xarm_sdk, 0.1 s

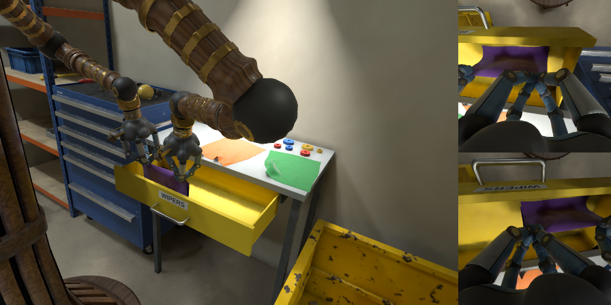R 399 -246 852, 17 14 -98, 78 59 22, 0, tips 0 -11 182, 9 -2 183, -5 9 183, -15 0 177. L 420 -73 852, 14 -17 -98, -61 77 -22, 3, tips 0 13 176, 10 1 175, 0 -10 175, -12 -1 175. Base. Camera -327 -731 1342, 84 35 -41, 42 -90 8
right.set_servo_cartesian([398.8, -246.1, 851.6, 167.3, -0.2, 127.4])
right.set_gripper_position(1)
right.move_thumb(0.0, -11.2, 181.8)
right.move_index(9.3, -1.9, 183.2)
right.move_middle(-5.2, 8.6, 182.8)
right.move_ring(-15.2, -0.4, 177.4)
left.set_servo_cartesian([419.8, -73.2, 852.0, -167.5, 0.2, -141.6])
left.set_gripper_position(14)
left.move_thumb(0.0, 12.9, 176.4)
left.move_index(9.7, 1.0, 174.7)
left.move_middle(-0.4, -9.9, 175.2)
left.move_ring(-12.4, -0.6, 175.4)
base.move(0.0, 0.0, 0.0)

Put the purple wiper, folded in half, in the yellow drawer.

right.set_servo_cartesian([408.4, -246.8, 841.9, 166.3, 0.8, 126.9])
right.set_gripper_position(0)
right.move_thumb(0.0, 7.2, 171.6)
right.move_index(-17.0, 0.0, 169.1)
right.move_middle(-0.2, -17.1, 169.5)
right.move_ring(-0.8, 0.3, 169.2)
left.set_servo_cartesian([429.2, -74.8, 842.4, -166.5, 1.1, -141.5])
left.set_gripper_position(0)
left.move_thumb(0.0, 6.0, 172.4)
left.move_index(1.2, 0.1, 170.0)
left.move_middle(-0.4, -0.6, 169.8)
left.move_ring(-2.9, 0.1, 170.1)
base.move(0.1, -0.1, 0.0)
